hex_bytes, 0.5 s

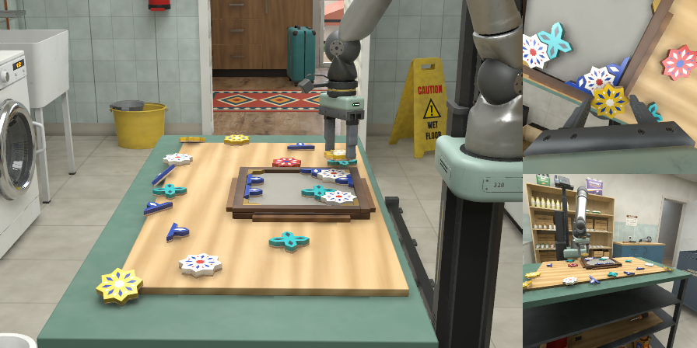R 171 444 1537, 0 100 -9, -46 8 88, 72. Camera 529, 0 31 95, 100 1 0

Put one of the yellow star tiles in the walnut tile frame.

AD545B8C674377054F70B
